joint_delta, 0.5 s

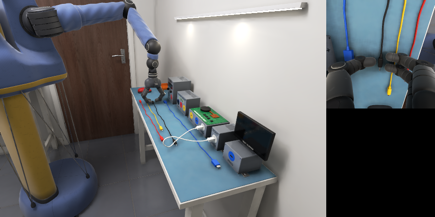R joints 101 3 119 121 59 -5 13, 463 -619 13, 0 0 -100, -75 67 0, 22, tips 0 -23 158, 15 21 160, -15 22 160. Torso joints 721. Base. Camera -472 -1287 491, 77 48 -42, 53 -85 0

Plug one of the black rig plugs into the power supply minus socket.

R491502507494498493505498t500502500i500497500m500497500 B500500500
